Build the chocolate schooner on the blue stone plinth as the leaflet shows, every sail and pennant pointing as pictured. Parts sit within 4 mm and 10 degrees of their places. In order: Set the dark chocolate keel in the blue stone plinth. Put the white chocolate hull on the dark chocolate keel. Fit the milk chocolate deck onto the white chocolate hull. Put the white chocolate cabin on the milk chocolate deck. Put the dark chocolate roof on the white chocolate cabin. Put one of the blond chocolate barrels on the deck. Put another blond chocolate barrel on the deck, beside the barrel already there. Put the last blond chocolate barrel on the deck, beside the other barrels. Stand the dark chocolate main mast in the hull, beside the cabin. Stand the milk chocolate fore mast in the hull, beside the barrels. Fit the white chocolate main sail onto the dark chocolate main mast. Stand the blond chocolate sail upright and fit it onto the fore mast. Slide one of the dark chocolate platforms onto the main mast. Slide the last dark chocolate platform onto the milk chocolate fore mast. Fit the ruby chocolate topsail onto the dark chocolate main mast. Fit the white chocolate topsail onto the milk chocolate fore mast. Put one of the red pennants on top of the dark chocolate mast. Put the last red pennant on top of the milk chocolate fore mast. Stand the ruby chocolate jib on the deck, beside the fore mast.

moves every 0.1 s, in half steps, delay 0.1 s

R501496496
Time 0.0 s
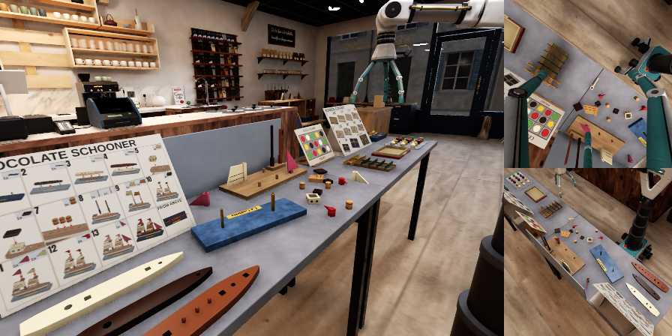C517 R625510508500600500437500423175t500404700i583548700m417548700e698450453

B502503499
B507512497
B514525494
B521538491
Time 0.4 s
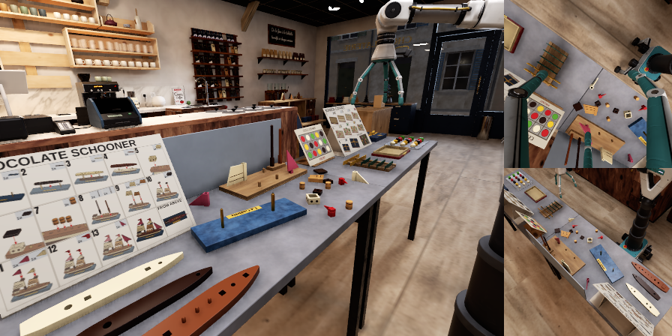C517 R623511507500600499436499423175t500404700i583548700m417548700e694450450

B527547489
B531553488
R493494493 B533555487
B532553487
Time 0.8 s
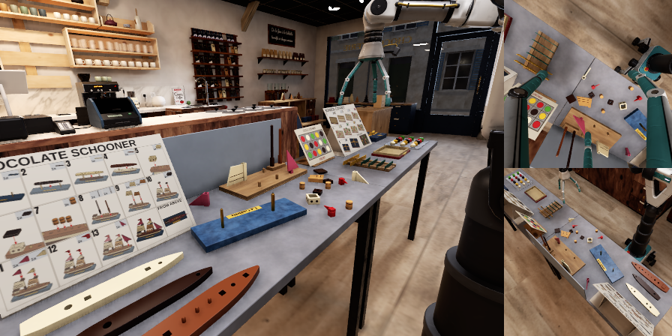C517 R603510496500600500433500425175t500404700i583548700m417548700e674450439

B530549488
B525542490
B520533492
B513521495
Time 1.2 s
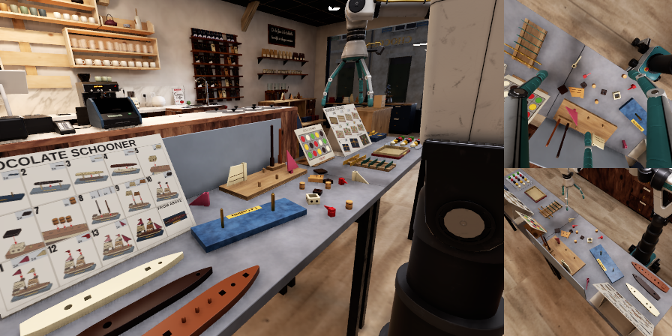C517 R588510489501600500431500427175t500404700i583548700m417548700e658450430

B506509498
R508502503
hold
hold
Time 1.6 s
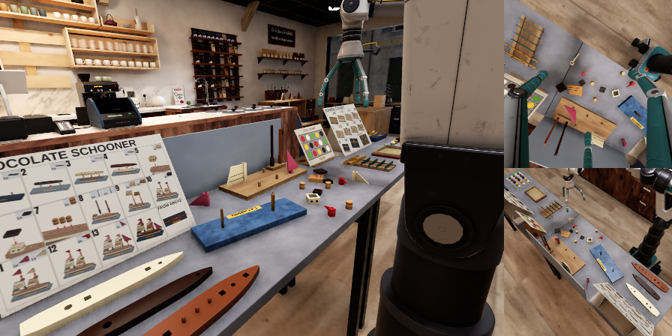C517 R587511490500600500431500428175t500404700i583548700m417548700e656449429

hold
hold
hold
hold
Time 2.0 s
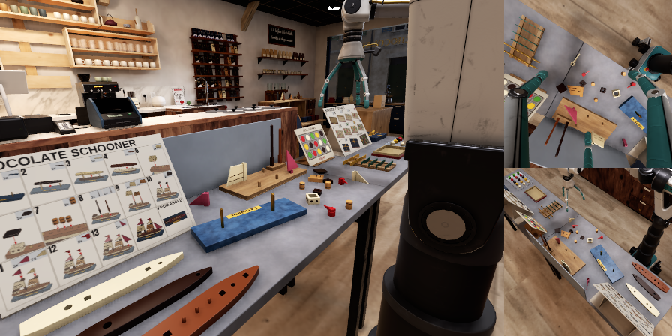C517 R587511489500600500431500428175t500404700i583548700m417548700e655450429

hold
hold
hold
hold
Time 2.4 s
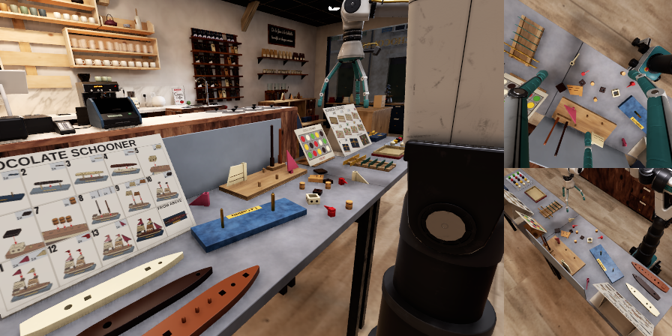C517 R587510489500600500431500428175t500404700i583548700m417548700e655450429

R495498497
R488500497501502503500
R476504497501504506500
R466508498502504508500
R454510497504506509500
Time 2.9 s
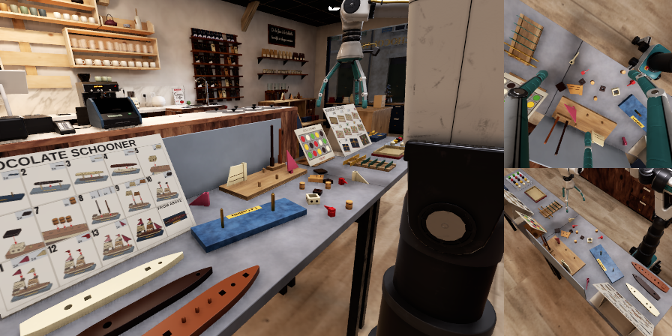C517 R584511489498600500430499429175t500404700i583548700m417548700e655450430

R443512497504508512500
R430516494502510515500
R420520492502510520500
R409522487501512522500
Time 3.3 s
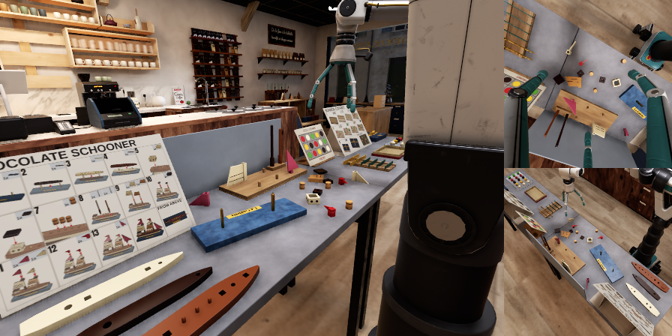C517 R574514489491600502427495432175t500404700i583548700m417548700e652451432

R399524484500514526500
R391524478496516528500
R382524473494518532500
R376524464490520534500
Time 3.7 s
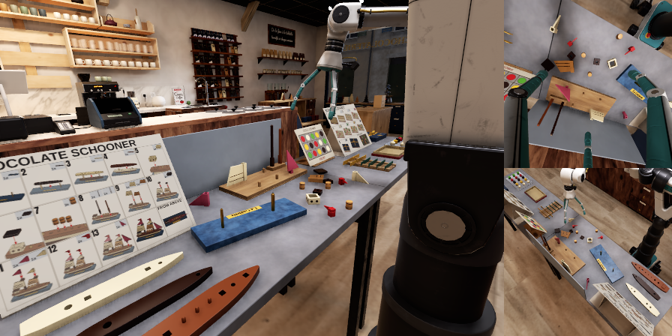C517 R555518487477597502423483439175t500404700i583548700m417548700e648453435

R368524457487522539500
R367522449482524540500
R363518440477524544500
R362512434471526546500
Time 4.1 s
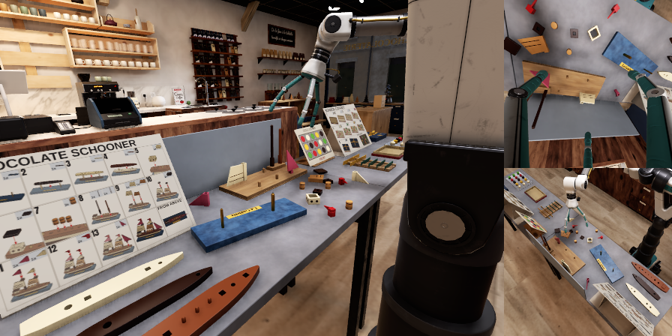C517 R532522480457590499422461451175t500404700i583548700m417548700e644457439

R365506429465530549500
R368498424458532552500e485540505
R368490417451532555500e485592498
R361488413450530561500e481616493
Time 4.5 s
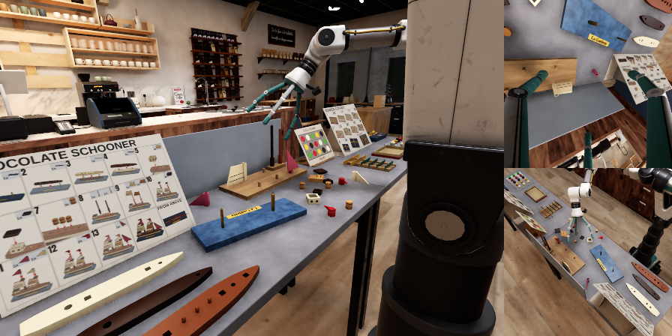C517 R507523468433574491429434475175t500404700i583548700m417548700e640463441

R344490399453524567500e469630492
R328494382465512575500e451634495
R332492361482498574500e433616501
R347478342503484570500e419596505
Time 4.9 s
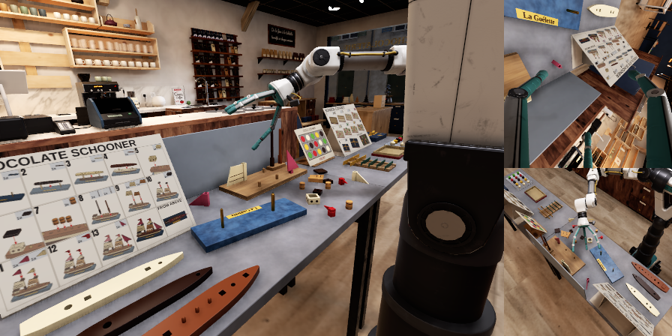C517 R480520452411543485457410499175t500404700i583548700m417548700e632484440

R359452326518476573500e406582510
R377420335539470574500e402560514
R400394362561472572500e405532520
R425380389581474570500e415502527
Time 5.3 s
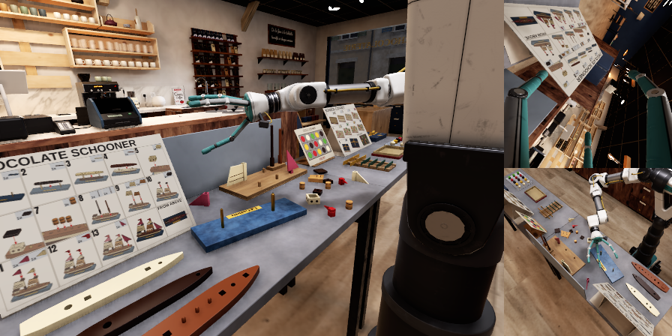C517 R456509426403506475498401484175t500404700i583548700m417548700e616497442

R445380404592478567500e420484530
R460388399598476566500e423470532
R473402386598474566500e424466530
R487422371598470566500e425462529
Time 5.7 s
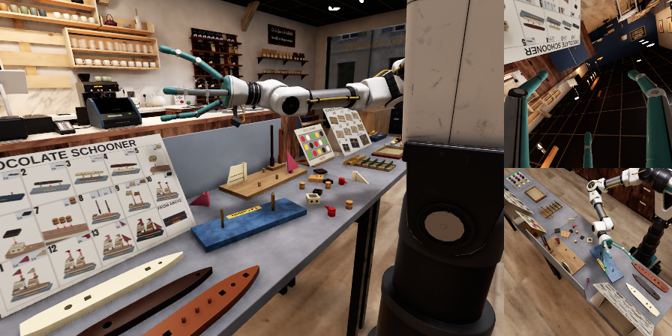C517 R447487408410486459538430439175t500404700i583548700m417548700e601495446

R501444359597466564500e427460525
R513470352596462561500e428456524
R526496351596458558500e428452521
R535524354594454557500e429448519
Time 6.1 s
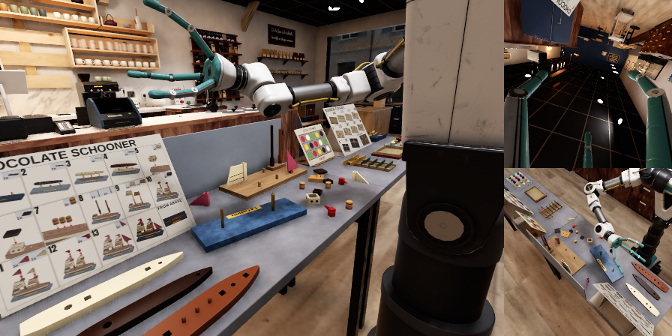C517 R449479379429487431570500428175t500404700i583548700m417548700e588489450

R545542365594448557500e428446516
R551554374595444560500
R557554383594436564500
R560552389591428569500
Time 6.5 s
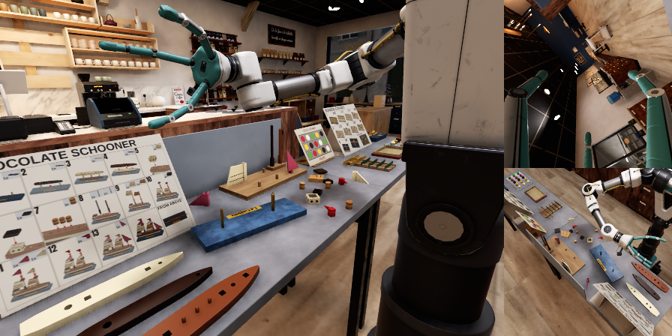C517 R459488356455511412576557468175t500404700i583548700m417548700e575480452

R561550404588418574500e400442494
R559550421585412575500e395442486
R550554447585410572500e395440479
R539556472582412566500e402436476
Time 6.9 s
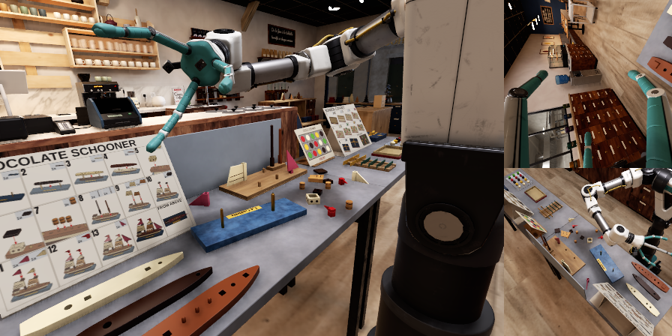C517 R470498342483540410547583528175t500404700i583548700m417548700e558470451

R527556495577416558500e407432472
R511552516575422550500e416438468
R499544532570428542500e421438464
R488534542568434535500e429442462
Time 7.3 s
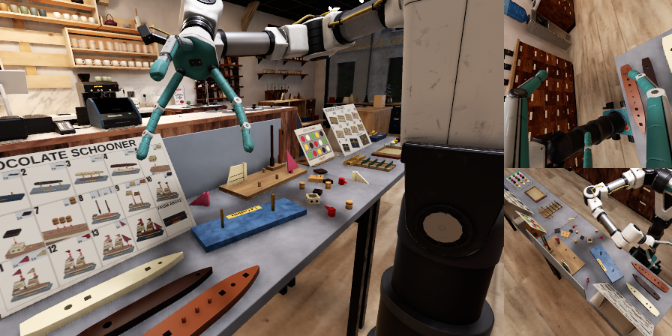C517 R476510344503575434493566574175t500404700i583548700m417548700e542459445

R482526548563440531500e437442465
R476514549558448525500e446446466
R472506548553454521500
R471496546549460516500e462454471
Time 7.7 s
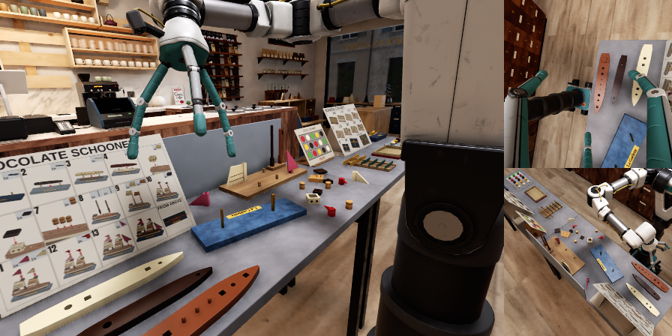C517 R473516355505594466456533584175t500404700i583548700m417548700e532450439

R472494541544466513500e464464470
R476492534536474511500e471476475
R479490529529480506500e478476479
R484490521523484505500e485482486
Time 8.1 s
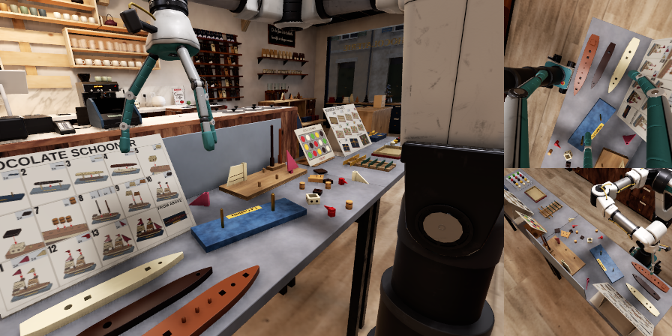C517 R468516364502600490438509578175t500404700i583548700m417548700e527444435

R489492514517488503500e489484488
Re494492494
R497496501
R498498499502500501500
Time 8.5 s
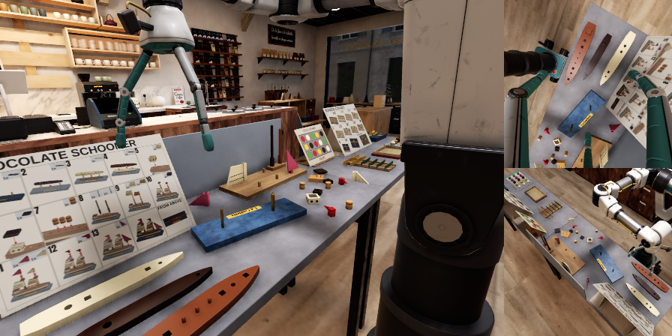C517 R466515367500600499433501574175t500404700i583548700m417548700e525442433

R499498497
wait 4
R500498496
R500496493
hold
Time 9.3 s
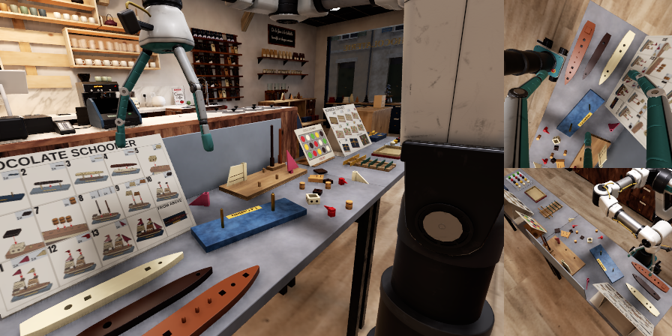C517 R466515367500600500433500574175t500404700i583548700m417548700e525442433

hold
hold
hold
R499506497e501520503
R499522497e500544504
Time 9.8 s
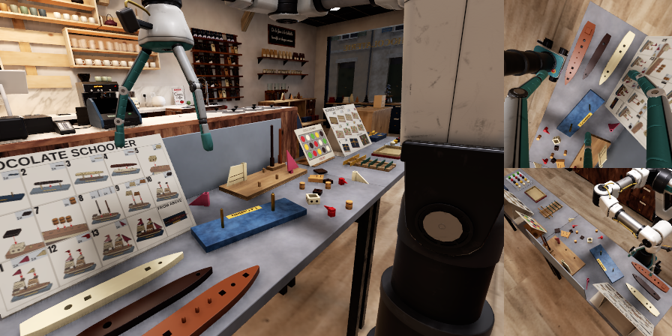C517 R466514367500600500433500574175t500404700i583548700m417548700e525442433

R499542497e497572505
R499554497e495580504
R500558496e495584504
R502552497e497576505
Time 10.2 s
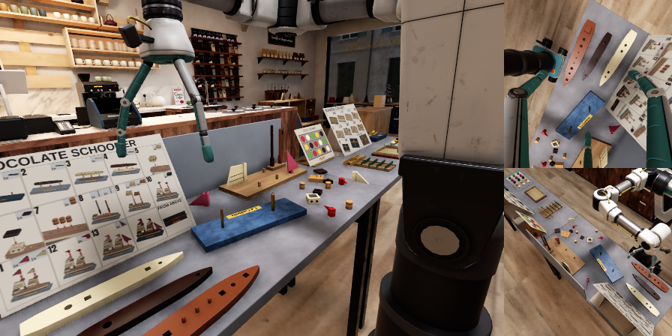C517 R466522367500600500433500574175t500404700i583548700m417548700e524455433

R500538496e497564505
R501518498e498542503
hold
hold
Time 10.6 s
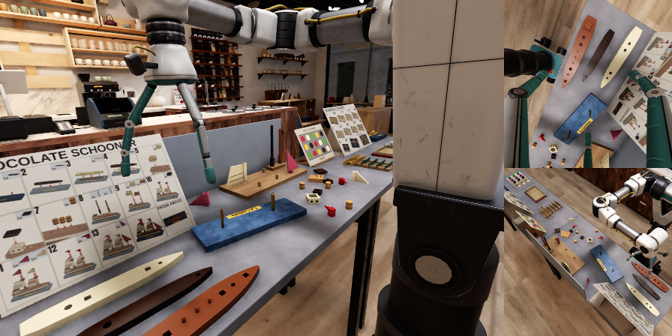C517 R466528367500600500433500574175t500404700i583548700m417548700e523463434

hold
hold
hold
R500488496t500504500i497498500m503498500
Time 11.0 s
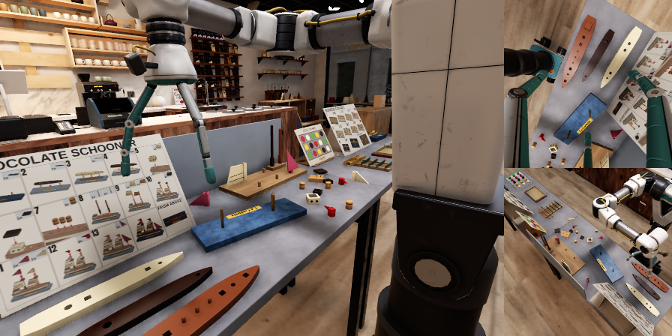C517 R466528367500600500433500574175t500404700i583548700m417548700e523463434

R499478494t500509500i492495500m508495500
R494480491t500512500i490494500m510494500
R490498486t500511500i490495500m510495500
R481532478t500511500i490495500m510495500
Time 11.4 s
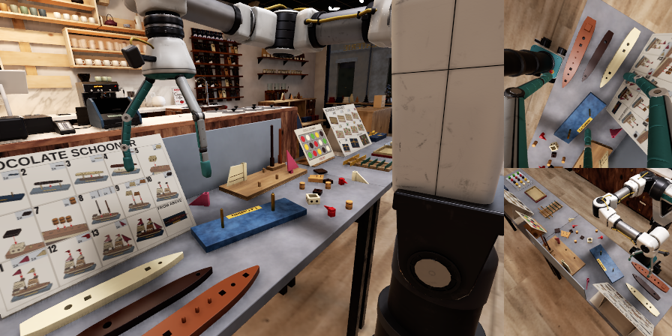C517 R465526366500600500433500574153t500417700i572541700m428541700e523462433

R475566472t500511500i490495500m510495500
R467596465t500511500i491494500m509494500
R463612460t500511500i491494500m509494500
R460622458t500511500i491494500m510494500
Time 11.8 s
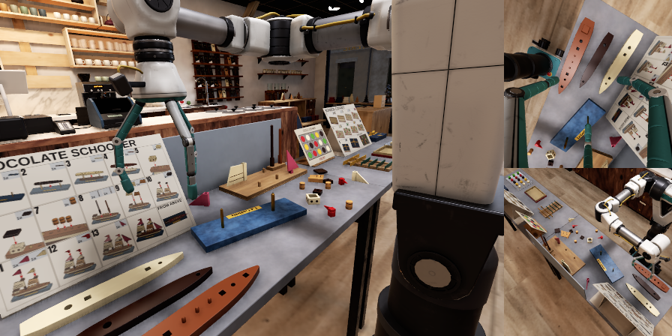C517 R459542360501600500433501574121t500433700i558533700m442533700e518469428

R459624456t500511500i490495500m510495500
R460624458t500511500i490495500m510494500
R462620459t500511500i490494500m510494500
R466608464t500512500i490494500m510494500
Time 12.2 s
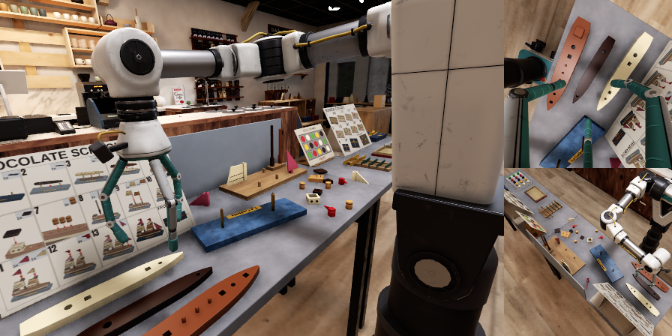C517 R453561354501600500433501574095t500446700i547528700m453527700e512481420

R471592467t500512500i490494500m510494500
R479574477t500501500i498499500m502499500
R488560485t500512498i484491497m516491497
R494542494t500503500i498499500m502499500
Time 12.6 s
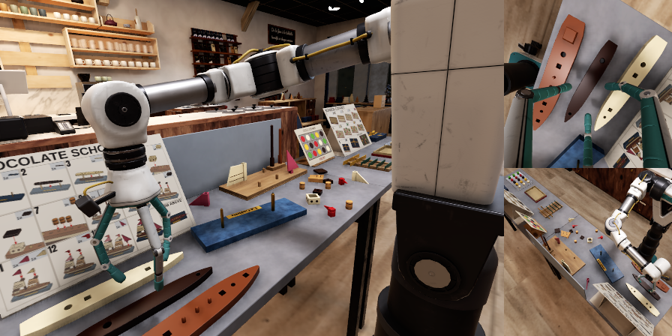C517 R449575350501600500433500574074t500456699i537522699m463521699e509488414

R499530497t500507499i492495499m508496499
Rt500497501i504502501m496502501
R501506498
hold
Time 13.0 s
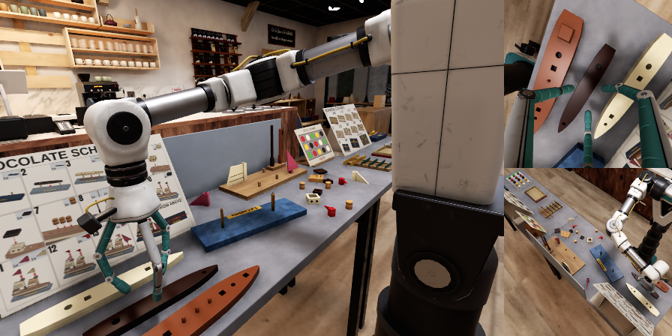C517 R448579350500600500433500574066t500460700i534520699m466519699e509490413

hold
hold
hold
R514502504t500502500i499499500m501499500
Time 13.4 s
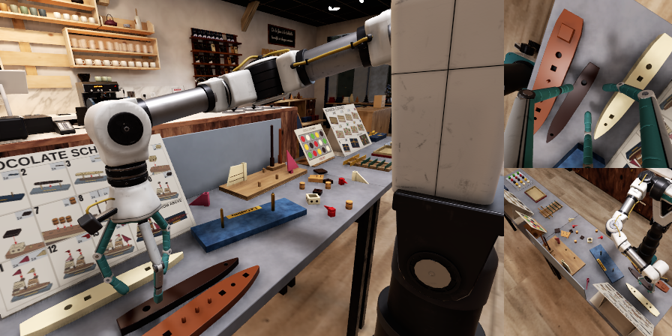C517 R449579350500600500433500574068t500459700i535520699m465520699e509491413

R528510513502502501500t500509498i489494498m511494498
R536522518t500502500i498499500m502499500
R533534516500502500500t500507499i492496499m508496499
R522538509t500497501i504502501m496503501
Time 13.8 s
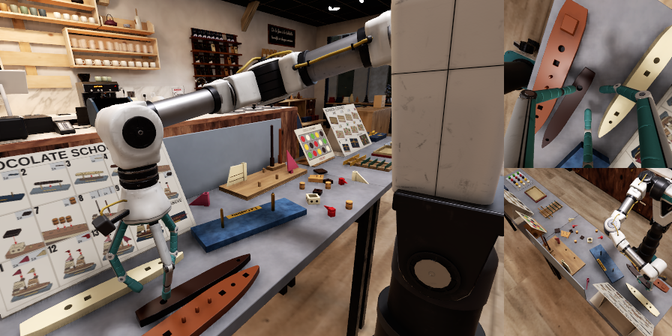C517 R453583353499600500434499575056t500464699i530517699m471517699e512492417

R511536502
R503524499
Rt500494502
Rt500492502
